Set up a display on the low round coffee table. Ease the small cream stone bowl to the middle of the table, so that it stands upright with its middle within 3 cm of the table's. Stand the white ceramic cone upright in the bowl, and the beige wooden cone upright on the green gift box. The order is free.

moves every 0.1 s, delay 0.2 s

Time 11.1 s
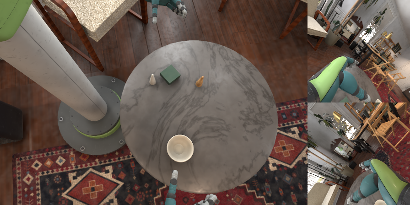C573 R523648237553510584583514446096t515488623i521606624m504606625r487607622l472604602e407597213 L513665384529516406404504472096t515512623i521394624m504394625r487393622l472396602e414607438

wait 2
Ri501500500r500489501l500498501
Ri502500500m501500500r500458494l502476507
Ri502500500m502500500r502437467l506446496
Rm502500500r503450448l507439468
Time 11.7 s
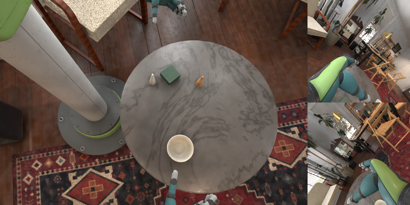C573 R523648237553510584583514446096t515488623i522605624m504606625r487599622l472602603e407597213 L513665384529516406404504471096t515512623i521394624m504394625r487393622l472396602e414607438

Rr502477457l505462455
Rl501489465
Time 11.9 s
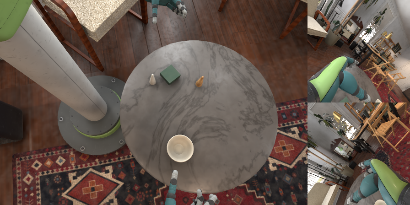C573 R523648237553510584583514446096t515488623i523605624m505606625r488550602l476562605e407597213 L513665384529516406404504471096t515512623i521394624m504394625r487393622l472396602e414607438

Rl500500486
Ri500498501r500501495l500501494
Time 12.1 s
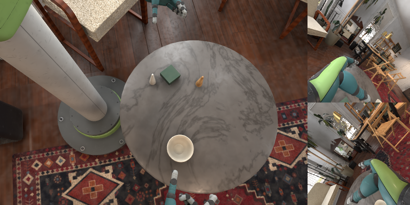C573 R523648237553510584583514446096t515488623i523606624m506606625r490540572l479538570e407597213 L513665384529516406404504471096t515512623i521394624m504394625r487393622l472396602e414607438

R499506501498500501500t500506501i500491501m500494500
R497515503496501502500t500511501i500486501m500488500
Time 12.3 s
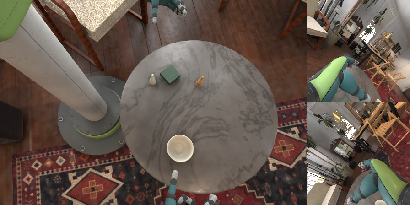C573 R523649237553510584583514446096t515488623i523605624m506606625r490539570l478538563e407597213 L513665384529516406404504471096t515512623i521394624m504394625r487393622l472396602e414607438

R495527507493501504500t500511501i501488500m500488500
R494538510490502505500t500512500i501490500m500488500
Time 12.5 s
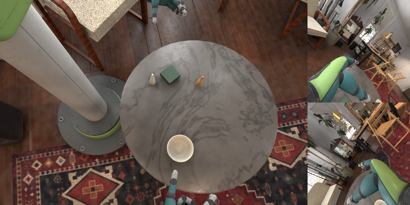C573 R522650237553513584583513446094t515491624i523599626m506603625r490540567l478539560e407598214 L513665384529516406404504471096t515512623i521394624m504394625r487393622l472396602e414607438

R493545511488502506500t500513500i500489500m500488500
R491548511487502507500t500512500i500488500m500488500
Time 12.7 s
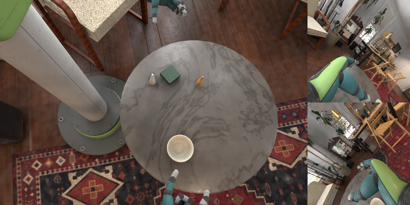C573 R521657239553519582582513444078t515499624i524591625m506594625r490540566l478539560e407601217 L513665384529516406404504471096t515512623i521394624m504394625r487393622l472396602e414607438

R492548511487502507500t500513500i500489500m500488500
R492548512486502507500t500511500i500495500m500489500
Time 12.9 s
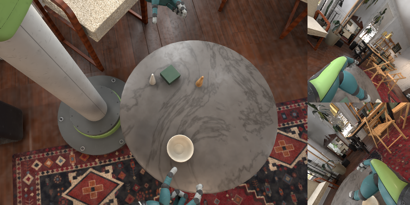C573 R520668241553529579580511442063t515507624i524584626m506586625r490540566l478539560e407604221 L513665384529516406404504471096t515512623i521394624m504394625r487393622l472396602e414607438

R492548512486502507500t500504500i500495500m500495500
R492548511487503506500t500502500m500496500
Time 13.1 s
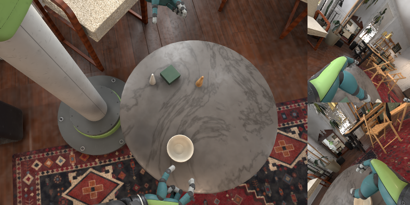C573 R518680243553540575579510440048t515514624i524577626m506579625r490540566l478539560e408609226 L513665384529516406404504471096t515512623i521394624m504394625r487393622l472396602e414607438

R493549512487503506500t500499500i500499500m500499500
R494548511487502507500t501511499i499495499m500494499r500500498l501500498
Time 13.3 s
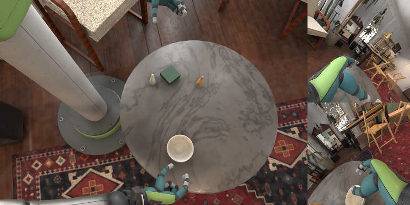C573 R516690246552550570578507437042t515518624i524575626m506575625r490540566l478539560e409613233 L513665384529516406404504471096t515512623i521394624m504394625r487393622l472396602e414607438

R496547511487502507500t500502500i500499500m500499500r500500499l501500500
R498546510487503506500t500508499i500496499m500496499l500500499
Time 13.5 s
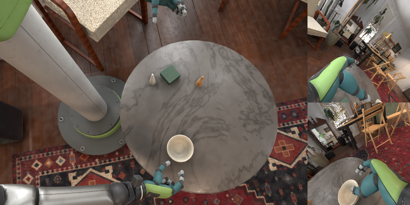C573 R515702248550558564576505435041t515518624i524574626m506574625r490540566l478539560e412617240 L513665384529516406404504471096t515512623i521394624m504394625r487393622l472396602e414607438

R499538510489502505500t499497500i500502500m500502500r500500501l500500501
R500526507493501504500i500502500
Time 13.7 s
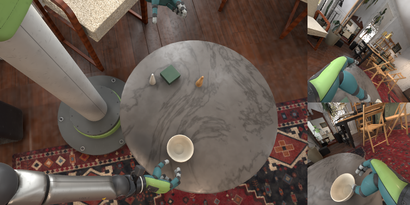C573 R514712250548567557575503434034t516523624i523572625m506572625r490540565l479539559e418620249 L513665384529516406404504471096t515512623i521394624m504394625r487393622l472396602e414607438

R501515503496501503500
hold
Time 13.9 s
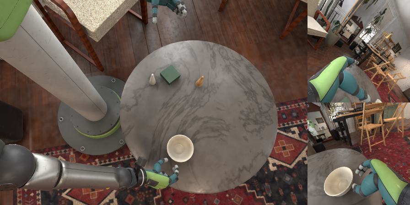C573 R513720252546572552574500433033t515523624i523572625m506572625r490540566l479539559e423621255 L513665384529516406404504471096t515512623i521394624m504394625r487393622l472396602e414607438

R500501500
hold
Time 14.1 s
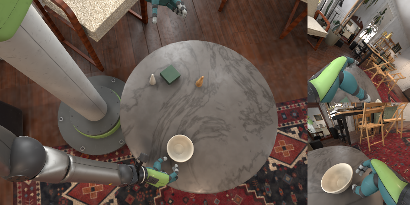C573 R514723252545574550574500432037t515521624i523573625m506573625r490540566l479539560e425621257 L513665384529516406404504471096t515512623i521394624m504394625r487393622l472396602e414607438

hold
R502500503
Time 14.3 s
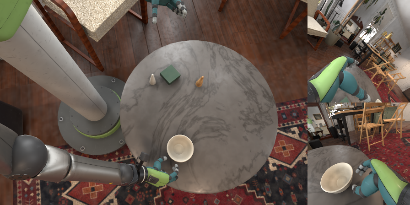C573 R514723252545574550574500432037t515521624i523573625m506573625r490540566l479539560e425621257 L513665384529516406404504471096t515512623i521394624m504394625r487393622l472396602e414607438

R505500506
R507500509499499500500
R506500510499498500500
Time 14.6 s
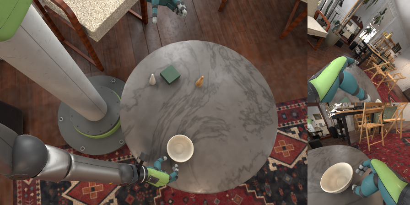C573 R514723253545574550574500432037t515521624i523573625m506573625r490540566l479539560e426621258 L513665384529516406404504472096t515512623i521394624m504394625r487393622l472396602e414607438

R506500513499497501500
R506500517499495501500
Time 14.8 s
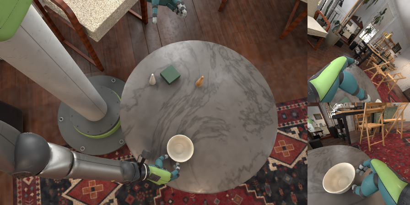C573 R516723255545575549574500433037t515521624i523573625m506573625r490540566l479539560e427621259 L513665384529516406404504471096t515512623i521394624m504394625r487393622l472396602e414607438

R507500520499493501500
R507500521499492501500
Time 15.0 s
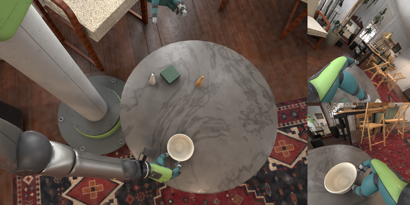C573 R517723258543575550576500435038t515521624i523574625m506573625r490540566l479539560e429621259 L513665384529516406404504472096t515512623i521394624m504394625r487393622l472396602e414607438

R507499523498491501500
R505500523498491501500
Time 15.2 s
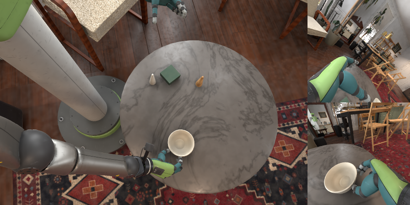C573 R518723262540576552579500439038t515521624i523574625m506573625r490540566l479539560e431621260 L513665384529516406404504472096t515512623i521394624m504394625r487393622l472396602e414607438

R505499523498491501500i501499500
R505499523498491501500
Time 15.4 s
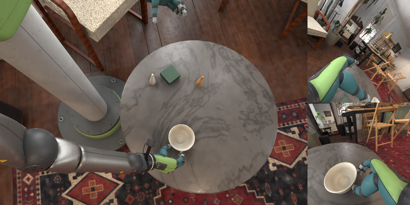C573 R519723268535577553583500445038t515521624i523574625m506573625r490540566l479539560e432620261 L513665384529516406404504471096t515512623i521394624m504394625r487393622l472396602e414607438

R504499523498491501500
R503500523498491501500
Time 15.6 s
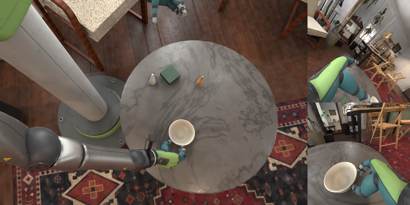C573 R521723273531578554587500451038t515521624i524574625m506573625r490540566l479539560e434620261 L513665384529516406404504472096t515512623i521394624m504394625r487393622l472396602e414607438

R502499523498491501500
R501499523498492501500i499499500
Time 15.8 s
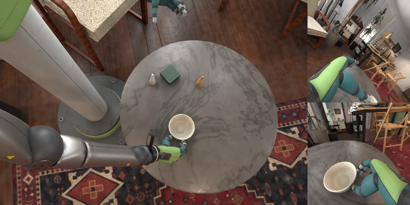C573 R521723278527579555590500457038t515520624i524573625m506573625r490540566l479539560e436620262 L513665384529516406404504472096t515512623i521394624m504394625r487393622l472396602e414607438

R501500523498491501500
R500500524498491501500
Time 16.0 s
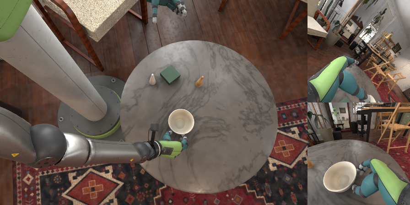C573 R521723283523580555593500462038t515520624i524573625m506573625r490540566l479539560e436620263 L513665384529516406404504472096t515512623i521394624m504394625r487393622l472396602e414607438

R499499524498491501500
R497499524498491501500
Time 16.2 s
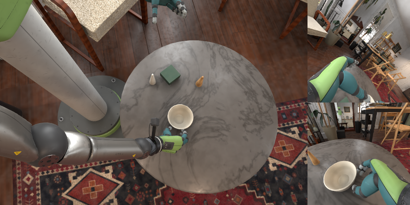C573 R522723288518581555595500469038t515520624i523573625m506573625r490540566l479539560e438619264 L513665384529516406404504472096t515512623i521394624m504394625r487393622l472396602e414607438

R498499522498492500500
R498499521499493500500
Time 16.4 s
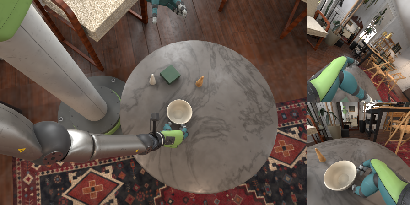C573 R521723293514582555597500475038t515520624i523573625m506573625r490540566l479539560e439619264 L513665384529516406404504472096t515512623i521394624m504394625r487393622l472396602e414607438

R497500516499494500500
R497500511499496500500
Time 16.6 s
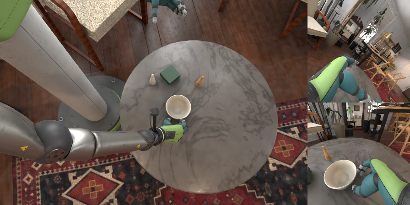C573 R520723298511583555598500481037t515520624i523573625m506573625r490540566l479539560e440619265 L513665384529516406404504472096t515512623i521394624m504394625r487393622l472396602e414607438

R498500507499498500500i501500500
hold
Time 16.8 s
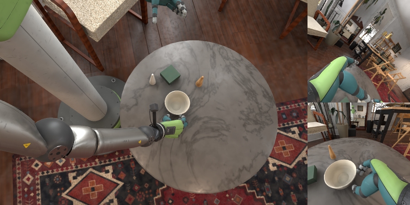C573 R520723301509584554599500485037t515520624i523573625m506573625r490540566l479539560e440619266 L513665384529516406404504471096t515512623i521394624m504394625r487393622l472396602e414607438

hold
hold
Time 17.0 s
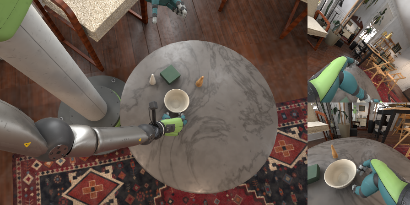C573 R519723302508584554599500486037t515520624i524573625m506573625r490540566l479539560e440619266 L513665384529516406404504472096t515512623i521394624m504394625r487393622l472396602e414607438

hold
Ri500500501 Li501500500r500511501l500502501
Li502500500m501500500r500542494l502524507
Li502500500m502500500r502563467l506554496
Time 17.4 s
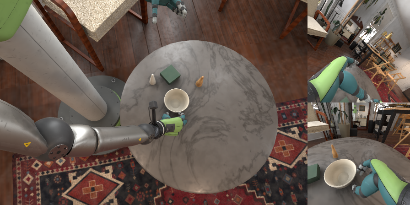C573 R519723302508584554599500486038t515520624i524573625m506573625r490540566l479539560e440619266 L513665384529516406404504472096t515512623i521394624m504394625r487393622l472396602e414607438

Lr503551448l507561468
Lr502523457l505538455
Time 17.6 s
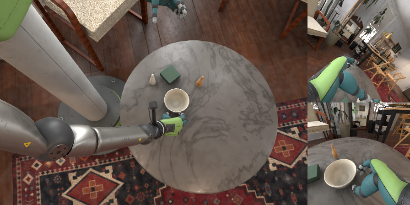C573 R519723302508584554599500486038t515520624i524573626m506573625r490540566l479539560e440619266 L513665384529516406404504472096t515512623i523395624m505394625r487423620l473411608e414607438

Ri500500499 Ll501511465
Ll500500486
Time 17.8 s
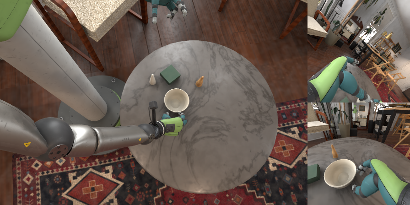C573 R519723302508584554599500486038t515520624i524573626m506573625r490540566l479539560e440619266 L513665384529516406404504471096t515512623i523394624m506394625r490460580l478459586e414607438

Li501502501r500499495l500499494
R500496496 L498504498502500500500t500494501i500509501m500506500
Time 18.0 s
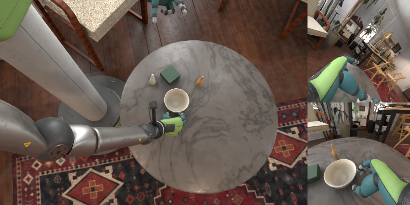C573 R519723302508584554599500486038t515520624i524573626m506573625r490540566l479539560e440619266 L513665384529516406404504471096t515512623i523394624m506394625r490461571l478462564e414607438

R500491488 L496510494504501501500t500489501i500514501m500512500
R497485477501502500500 L492518487508502503500t500489501i500512500m500512500
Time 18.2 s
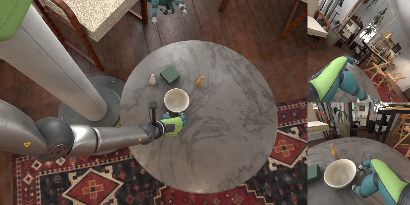C573 R519723302508584554599500486038t515520624i524573625m506573625r490540566l479539560e439619264 L513665384529517406404505472096t515512623i524396625m506394625r490460568l478461561e414607438

R492477469503505499500 L488527482512502504500t500488500i500510500m500512500
R485471465505509498500 L485532478515502504500t500487500i500511500m500512500
